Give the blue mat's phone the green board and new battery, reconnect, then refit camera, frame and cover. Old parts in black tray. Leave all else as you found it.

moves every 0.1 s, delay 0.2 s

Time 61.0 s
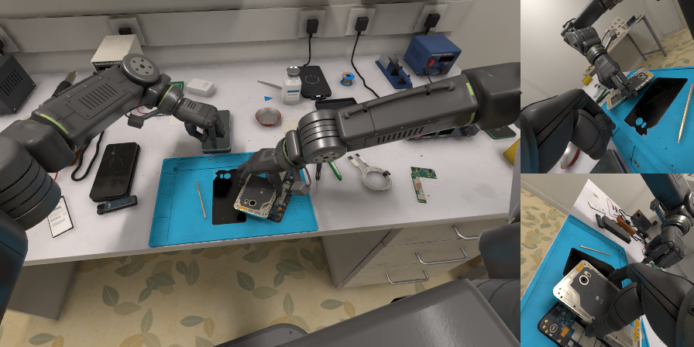C552 R501613331499600501405499531072t513498605i519583606m506583605r492535547l482535543e593541317 L476604354527596494406527520000t517463567i515459605m505464562r492466555l482468550e425560293 E483552

R472510496500486501500
R486513497
R495512498
R499510499
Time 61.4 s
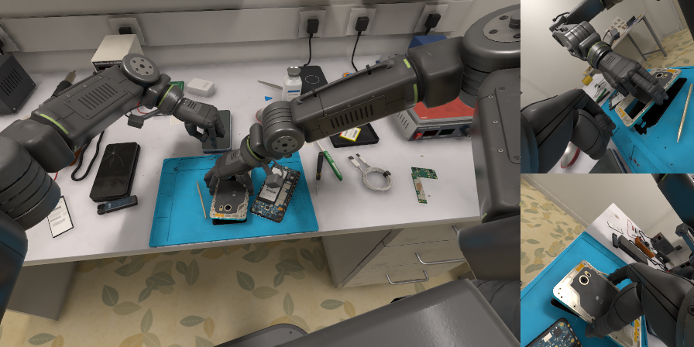C552 R487615329499600499400499505072t513498605i519583606m506583605r491536547l482535543e577538324 L477604354527596494406528520000t517463567i515459605m505464562r492466555l482468550e426560293 E483552

L500499498
hold
hold
hold
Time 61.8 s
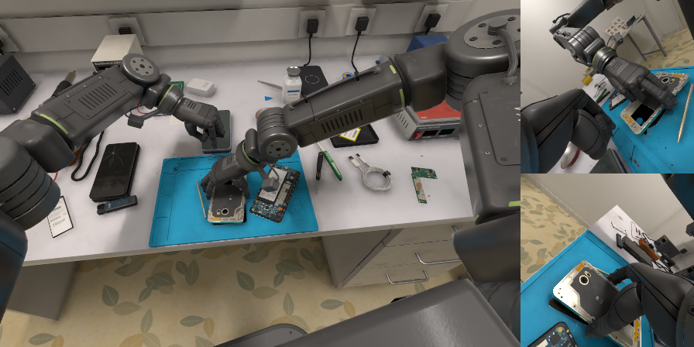C552 R485618329499600499400499503072t513498605i519583606m506583605r491536547l482535543e575540325 L477604354527596494406528520000t517463567i515459605m505464562r492466555l482468550e425560292 E483552

Rt501507501i500496501m500498500
Rt500499500i500499500m500499500
Ri500501500m500501500
Rt500499500i500502500m500502500
Rt500499500i500502500m500503500
